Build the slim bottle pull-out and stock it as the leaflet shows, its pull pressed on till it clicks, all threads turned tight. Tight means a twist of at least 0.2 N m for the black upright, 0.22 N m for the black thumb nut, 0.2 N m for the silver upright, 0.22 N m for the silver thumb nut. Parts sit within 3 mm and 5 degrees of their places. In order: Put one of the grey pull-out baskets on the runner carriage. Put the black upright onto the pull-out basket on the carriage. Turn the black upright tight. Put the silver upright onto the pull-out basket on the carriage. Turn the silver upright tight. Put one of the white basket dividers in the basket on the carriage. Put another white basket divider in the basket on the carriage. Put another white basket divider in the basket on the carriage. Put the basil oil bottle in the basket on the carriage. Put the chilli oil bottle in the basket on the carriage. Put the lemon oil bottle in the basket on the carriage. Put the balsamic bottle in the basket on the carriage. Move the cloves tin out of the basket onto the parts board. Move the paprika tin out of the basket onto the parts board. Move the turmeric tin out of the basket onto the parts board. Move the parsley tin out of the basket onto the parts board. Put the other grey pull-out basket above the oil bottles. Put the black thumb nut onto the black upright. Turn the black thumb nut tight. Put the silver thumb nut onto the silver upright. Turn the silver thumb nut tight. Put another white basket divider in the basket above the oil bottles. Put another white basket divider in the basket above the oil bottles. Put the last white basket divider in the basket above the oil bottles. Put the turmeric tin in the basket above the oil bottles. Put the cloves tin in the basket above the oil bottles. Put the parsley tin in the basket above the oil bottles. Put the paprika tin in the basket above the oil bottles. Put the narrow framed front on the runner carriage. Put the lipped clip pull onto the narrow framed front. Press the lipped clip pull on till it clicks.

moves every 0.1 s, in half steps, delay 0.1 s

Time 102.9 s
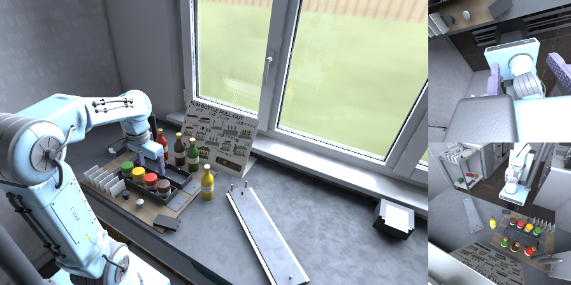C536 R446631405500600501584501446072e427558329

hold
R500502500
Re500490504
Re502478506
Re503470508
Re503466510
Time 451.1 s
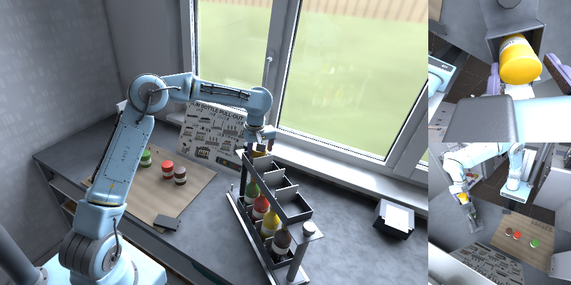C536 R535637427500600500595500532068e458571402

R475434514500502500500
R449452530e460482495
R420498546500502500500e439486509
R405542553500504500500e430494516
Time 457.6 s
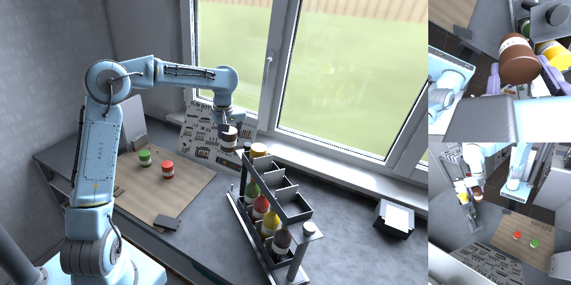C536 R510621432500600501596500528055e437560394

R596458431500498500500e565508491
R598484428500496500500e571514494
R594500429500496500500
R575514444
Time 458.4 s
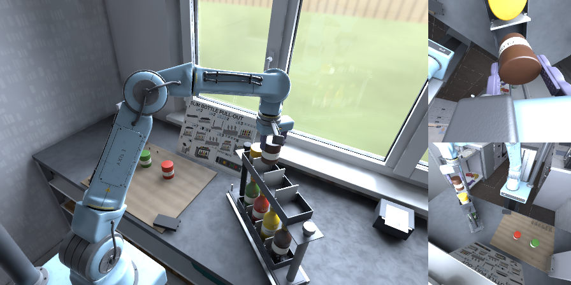C536 R541618409500600500595500532055e461564390

hold
hold
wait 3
R498516500
R498536500
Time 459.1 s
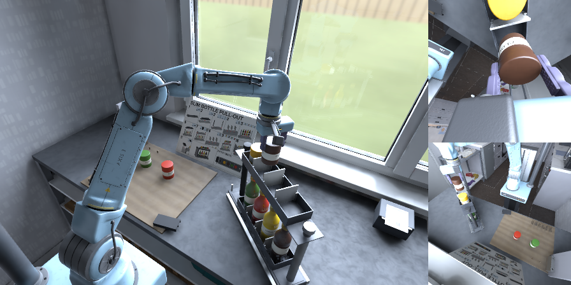C536 R541618409501600500595499532055e461564390

R500554502e501512518
R500564500e502516522
R500560500e505514518
R500548498e505510512
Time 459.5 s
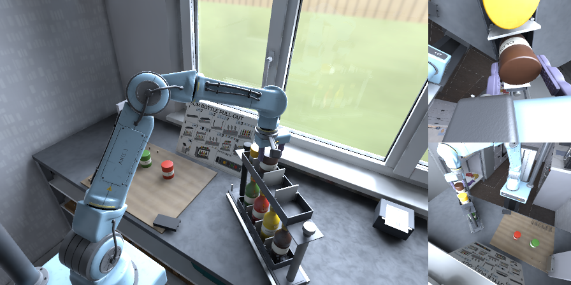C536 R541631410500600500595500532055e461566394

R498532500e503506508
R498520500e502504506
R500508500
R500502500
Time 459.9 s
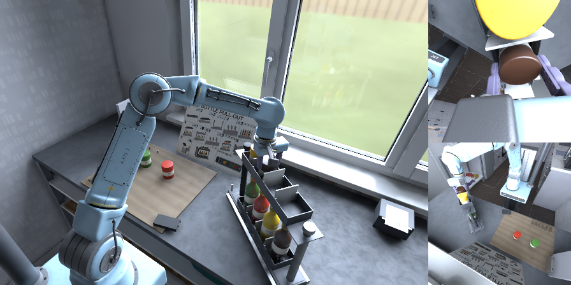C536 R541637409501600500595499532055e462568396

hold
hold
R500500500500500500513
hold
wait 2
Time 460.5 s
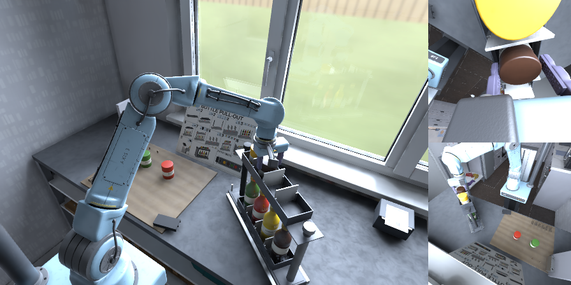C536 R541637409501600500595499532066e462568396

R498490500
R496472500
R488450505
R475430516
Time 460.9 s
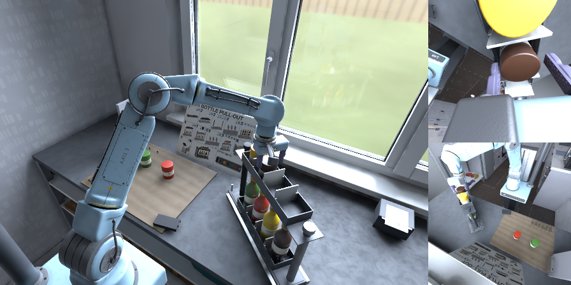C536 R540634409501600500595499532068e461567395

R447442536500502500500
R417480558e433480505
R400512572500502502500e423486514
R396524574e425490514
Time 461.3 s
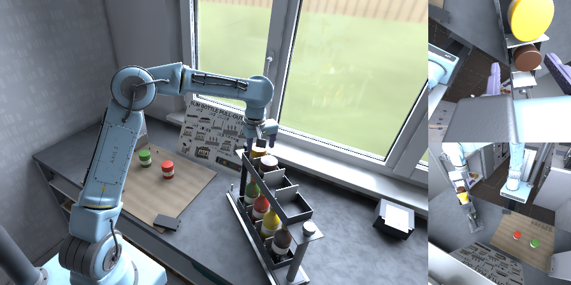C536 R529624417501600501595499531068e451562393

R400530568500502500500e431494512
R400540568e437502515
R402552568500502500500e440508521
R407558565e444514528
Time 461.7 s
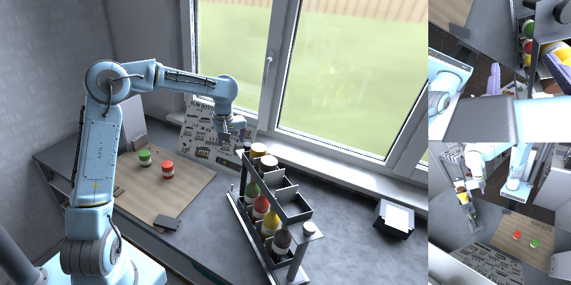C536 R506631433501600501595499530068e435561396

R409558565500502502500
R406560567500504502500
R407558565e443528534
R407558563500502500500
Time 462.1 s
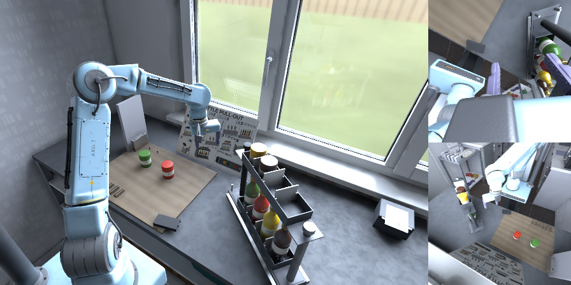C536 R485644448500600501596500528068e423564402

R409560565
R411560565500502500500
R406558567e443548536
R404560567500502500500e439554535
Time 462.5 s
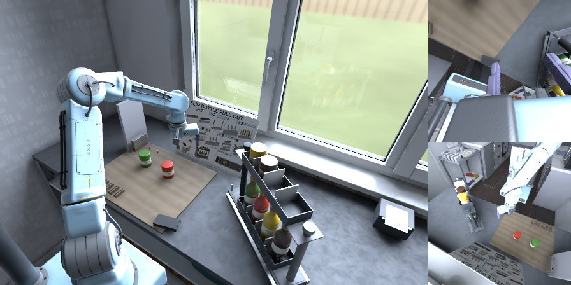C536 R464657462500600500596500526068e412572410

R407560565e445554534
R409558565500502500500e449556532
R408558567500504500500e451560530
R406560567e454564528
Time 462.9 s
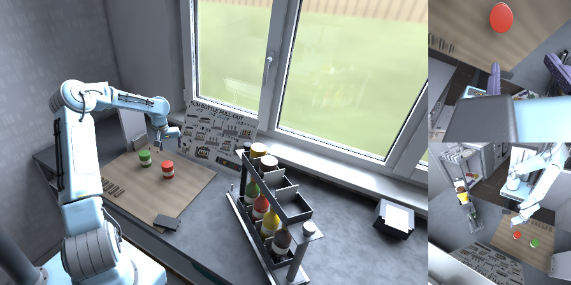C536 R443671476500600500597500525068e399585417

R409560565502502500500e458568527
R409558565502502500500e462572527
R411556565e468574526
R417552562500502500500e476572524
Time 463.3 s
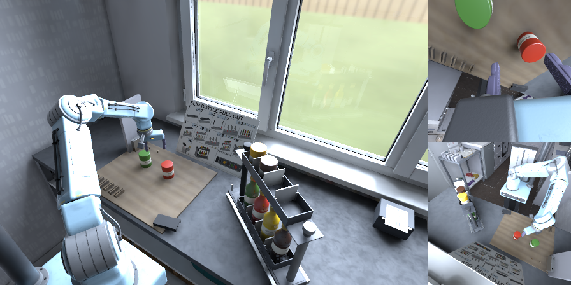C536 R425682489500600500597500523068e389600424

R432544549e484562521
R451534536502502500500e491546515
R472518522e495528508
R489506509e498512504
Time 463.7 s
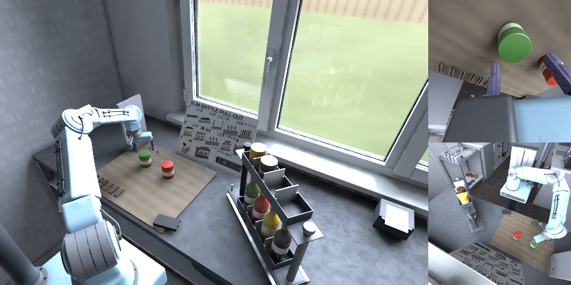C536 R407694502500600500598500522068e385614428

hold
hold
hold
hold
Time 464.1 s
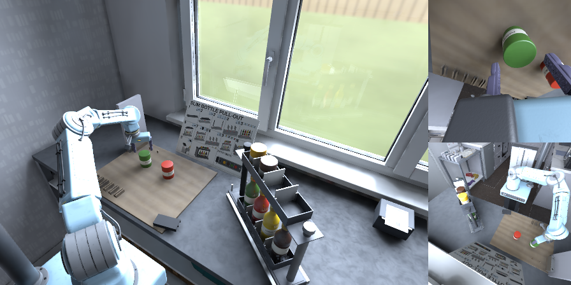C536 R405695503500600500598500522068e385615429

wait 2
R500518500
R500538500
R502542500
R504534500
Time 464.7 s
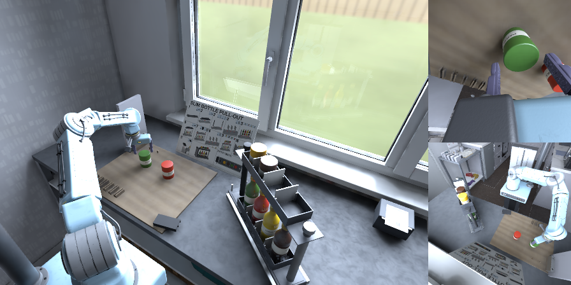C536 R405699503500600500598500522068e385618429

R508524501
R510514503
hold
hold
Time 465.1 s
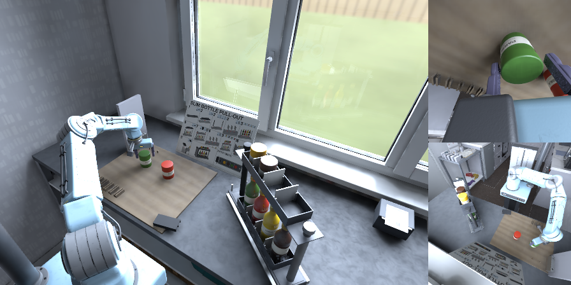C536 R407704503499600500598500522068e386621431

R500500500
hold
R500500500500500500485
hold
hold
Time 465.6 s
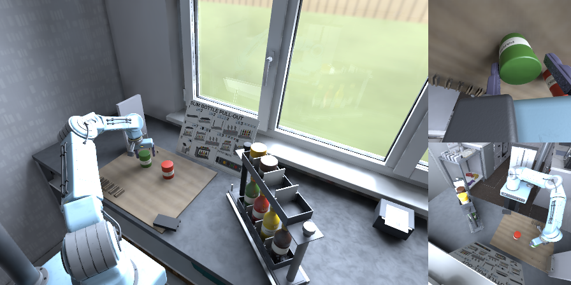C536 R407705503499600500598500522068e386621431

hold
R500498500500500500495
R502482498
R506460494
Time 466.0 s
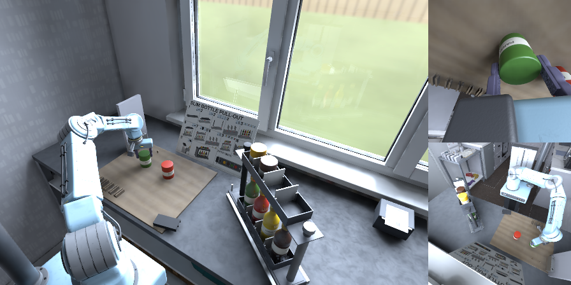C536 R407705503499600500598500522056e386621431

R522438482e499452484
R539426467e504436478
R562424449500498500500e512420473
R582430434e522414470
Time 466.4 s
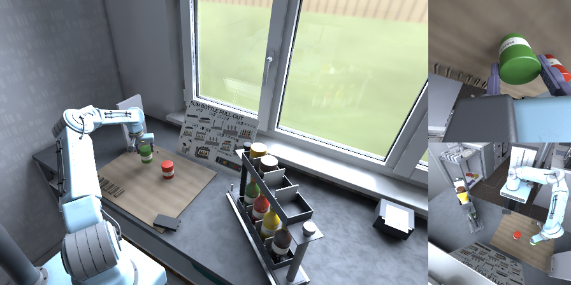C536 R410695500499600501598500522055e387610427

R590434427498498500500e531416468
R590436425498498500500e535422467
R590438427498498500500e539426467
R590436427e543430465
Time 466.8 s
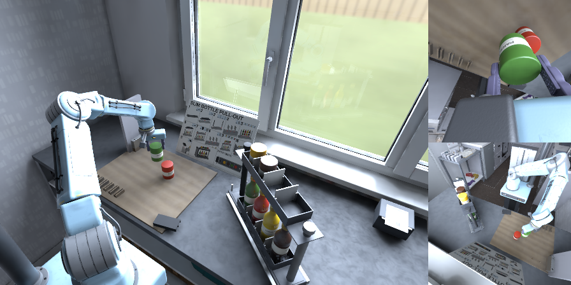C536 R430678484499600501597501523055e393592420

R590438427500498500500e545434463
R592438425500496500500e549438460
R590438427e549444460
R590436427e551446460
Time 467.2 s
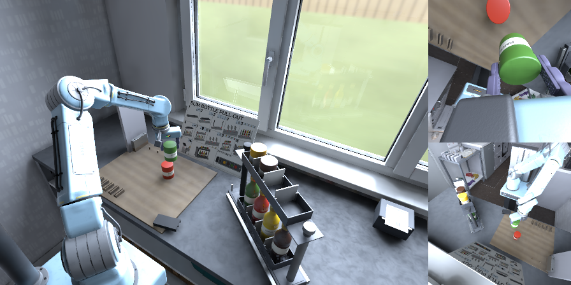C536 R450664468499600501597501525055e403577412

R590438429500498500500e551450460
R590438427e554454458
R590438429498498498500e552460458
R588438429498498498500e552466458
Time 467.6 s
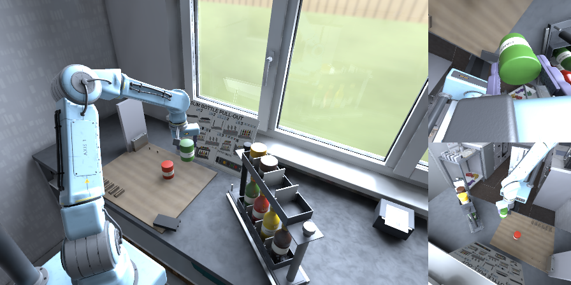C536 R471650452499600501597501526055e414566403

R590436429500498500500e553470460
R590436429e553474462
R592438429500498500500e553478464
R592438427500496500500e553482468
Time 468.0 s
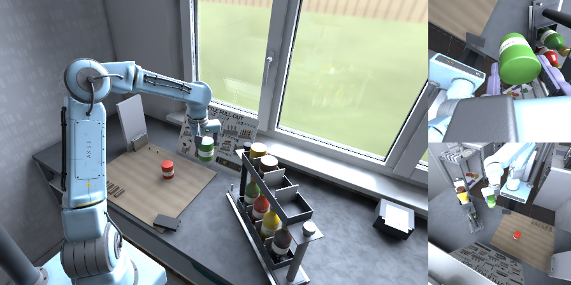C536 R491636436500600500596500527055e426559394

R590438429e550488474
R590438429e552492476
R590442429500498498500e556498480
R592446427e559502487
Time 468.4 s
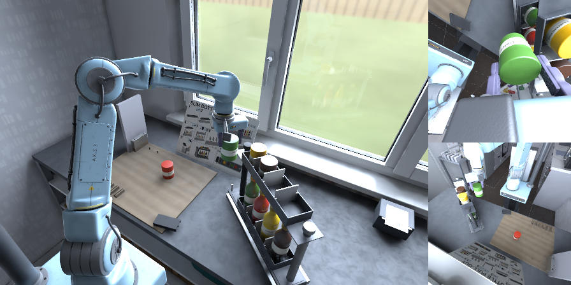C536 R511622420500600500596500529055e438556388

R596460423500498500500e569510491
R601478420500498500500e579518494
R596494423500498500500e579522496
R586504433e573524496
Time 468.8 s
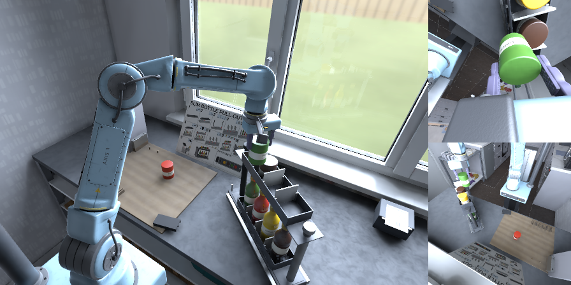C536 R530614405500600500595500531055e453558385

R560518451e554520498
R536528471
R515518487500498498500
hold
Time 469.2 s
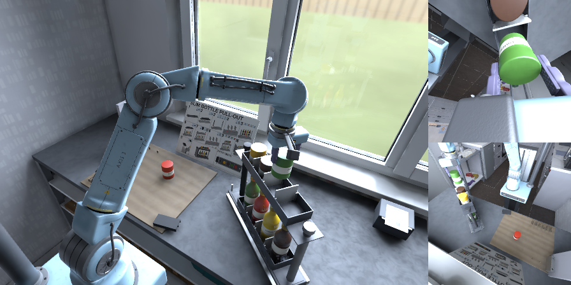C536 R547617392500600500595500531055e465563385

hold
hold
R500500500
R500500500
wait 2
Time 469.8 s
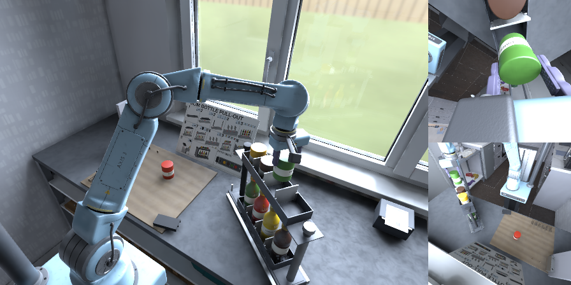C536 R547618391500600500595500532055e466563385

R500518500
R500536500
R500554502
R500564502
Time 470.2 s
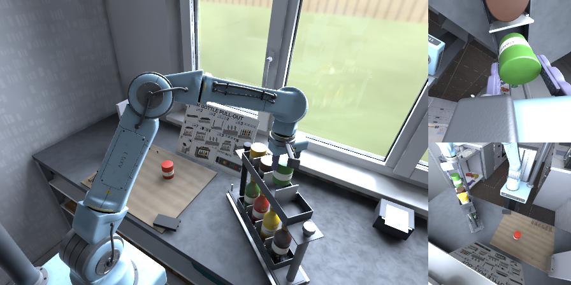C536 R547623391500600500595500532055e466563386

R500560500e506514521
R500548500
R498532500
R498520500
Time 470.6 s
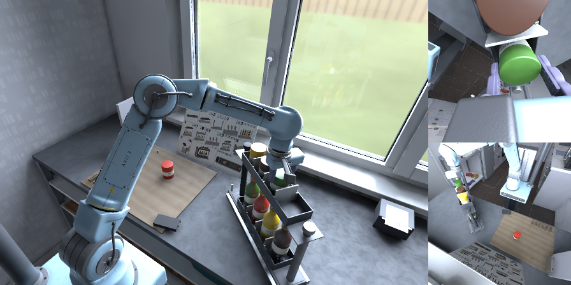C536 R547635392500600500595500532055e467566389

R500510500
hold
hold
R500502500500500500513
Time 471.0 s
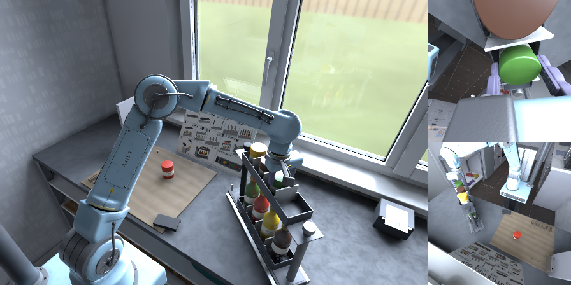C536 R547637392500600501595500532055e468566390

hold
hold
hold
R498490500
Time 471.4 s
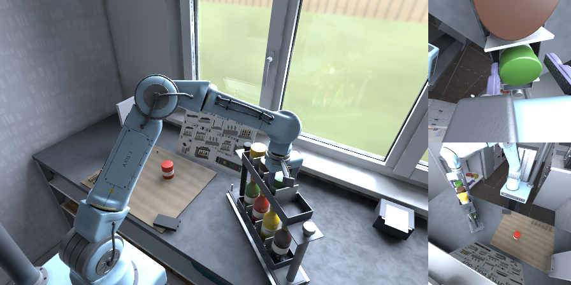C536 R547637392500600501595500532068e468567390

R496472500
R490448503
R481426515
R457434535500502500500e454478494
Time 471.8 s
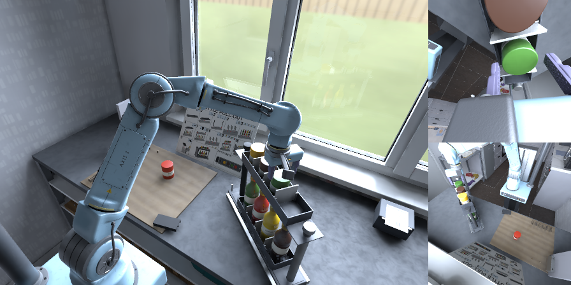C536 R545629392500600501595500532068e466564388

R427474560e433480509
R407506581500502502500e423482514
R403516583e425484512
R403520583500502500500e427488512
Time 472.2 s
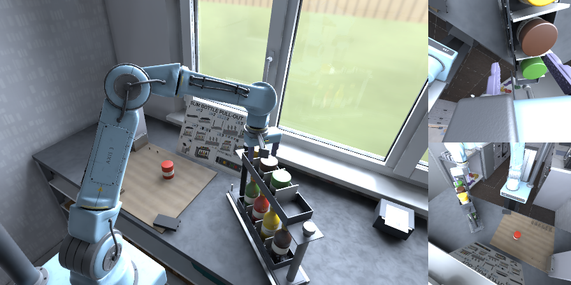C536 R529624406500600501595500530068e452560388

R405524581500504500500e433494513
R410538577e440502519
R414554571500502500500
R416566570498502500500
